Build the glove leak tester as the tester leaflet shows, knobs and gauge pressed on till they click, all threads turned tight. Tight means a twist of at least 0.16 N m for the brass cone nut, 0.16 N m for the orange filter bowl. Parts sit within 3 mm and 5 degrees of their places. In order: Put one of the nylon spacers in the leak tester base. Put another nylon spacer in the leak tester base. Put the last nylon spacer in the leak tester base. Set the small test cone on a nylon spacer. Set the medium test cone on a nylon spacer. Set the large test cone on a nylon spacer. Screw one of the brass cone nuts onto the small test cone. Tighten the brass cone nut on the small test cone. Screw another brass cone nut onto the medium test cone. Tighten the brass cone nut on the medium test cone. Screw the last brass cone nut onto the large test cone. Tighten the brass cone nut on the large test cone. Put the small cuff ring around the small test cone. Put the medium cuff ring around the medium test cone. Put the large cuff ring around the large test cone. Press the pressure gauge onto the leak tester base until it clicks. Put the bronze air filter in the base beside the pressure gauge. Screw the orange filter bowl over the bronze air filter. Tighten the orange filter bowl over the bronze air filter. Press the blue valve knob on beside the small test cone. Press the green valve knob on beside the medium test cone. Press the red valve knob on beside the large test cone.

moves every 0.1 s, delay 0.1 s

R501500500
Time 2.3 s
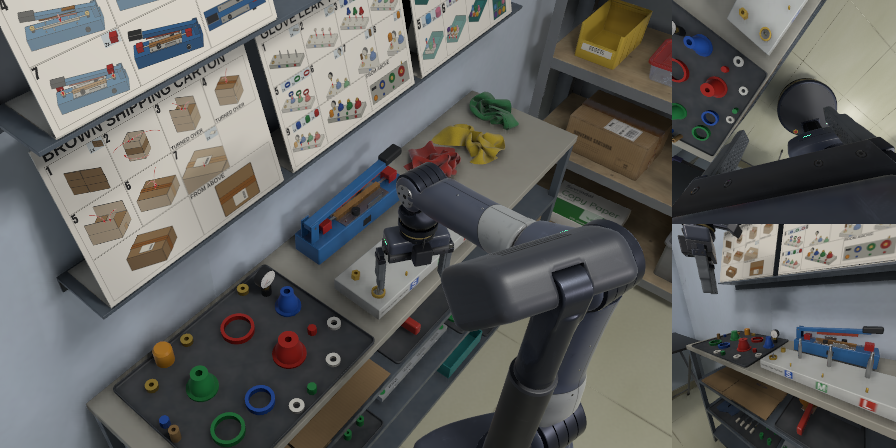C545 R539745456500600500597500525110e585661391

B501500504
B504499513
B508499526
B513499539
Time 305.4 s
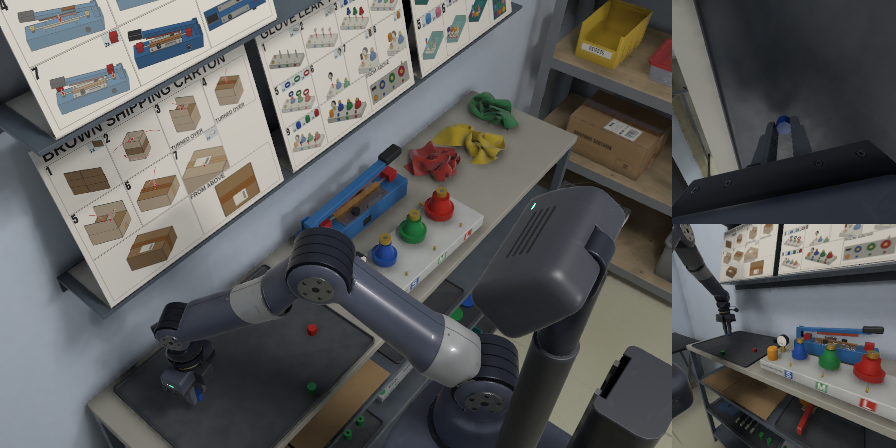C545 R434805431500600500543500590020e499693420

R543487529500499499500
R544487530500499500500
R543487530500499500500
R542488529
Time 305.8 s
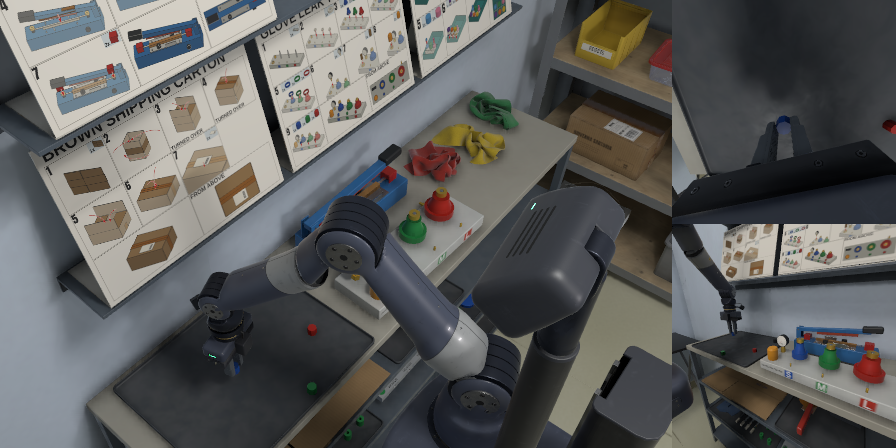C545 R453799444500600500541501591020e511682426

R543487530501499499500
R543487530501498499500
R543487530
R543488530500499500500
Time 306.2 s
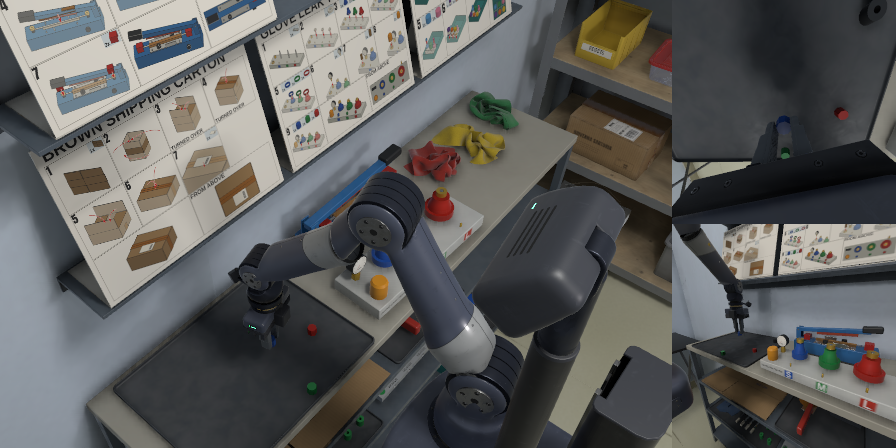C545 R468795456500600500540500592020e524675431

R542488530
R541488529500499500500
R542488529
R543487530500499499500
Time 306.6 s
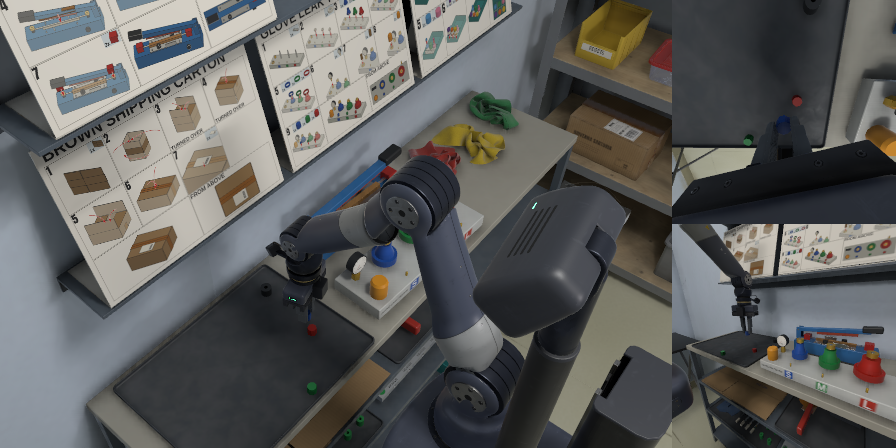C545 R489789471499600500538501592020e536670434

R542487530
R542488530501499499500
R542490530501499500500
R542492530500499500500
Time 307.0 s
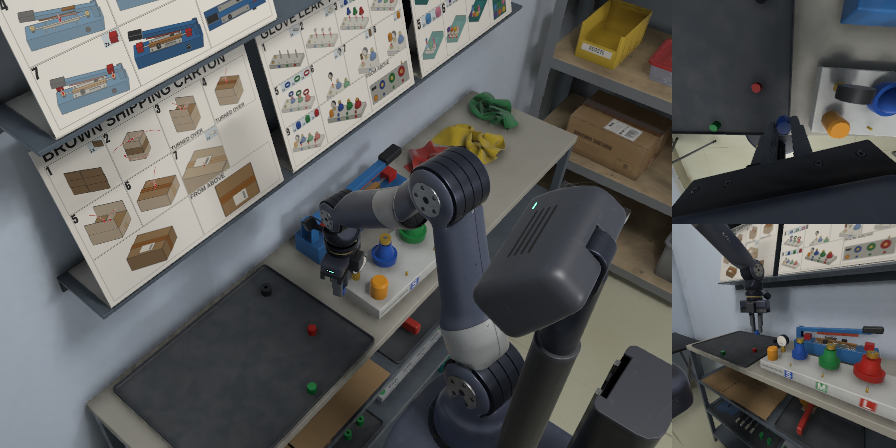C545 R507784484500600500537500593020e546667436

R542497530500499499500
R542504530
R541512529500499500500
R539518528
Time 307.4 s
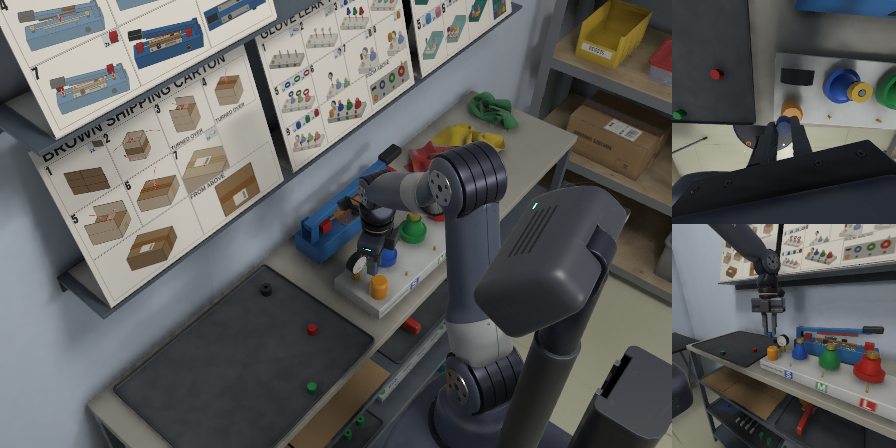C545 R526783497500600500536500593020e553668441

R534522525501499499500
R529523522501499499500
R522519516
R514512510
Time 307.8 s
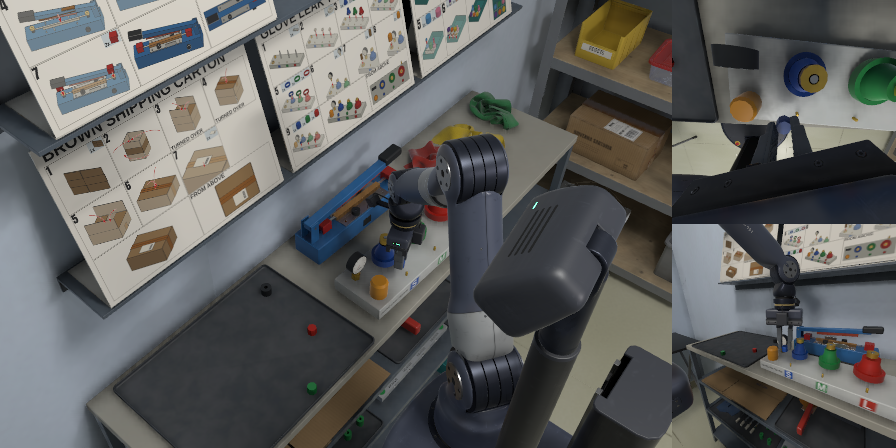C545 R541791508500600500534500594020e556672452

R506505504
R502501501
hold
hold
hold
